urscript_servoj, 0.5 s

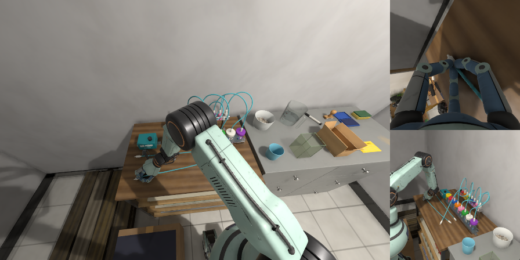R joints -34 57 98 92 40 28, 358 470 815, -15 72 -68, 13 -66 -74, 5, tips 0 -13 146, 9 2 144, -9 2 144. Torso joints 303. Base. Head -6 50. Camera 47 202 1552, 64 -7 -77, -11 -99 0
servoj([-0.5958, 0.9908, 1.7168, 1.6013, 0.6981, 0.4841])
rq_move(246)
set_thumb([0.000, -0.013, 0.146])
set_index([0.009, 0.002, 0.144])
set_middle([-0.009, 0.002, 0.144])
set_torso([0.303])
set_base([0.000, 0.000, 0.0000])
set_head([-0.1052, 0.8718])

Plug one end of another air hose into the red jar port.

servoj([-0.6776, 1.0048, 1.6455, 1.6045, 0.6592, 0.5737])
rq_move(255)
set_thumb([0.000, -0.010, 0.145])
set_index([-0.004, -0.001, 0.136])
set_middle([0.004, -0.001, 0.136])
set_base([0.000, 0.000, 0.0001])
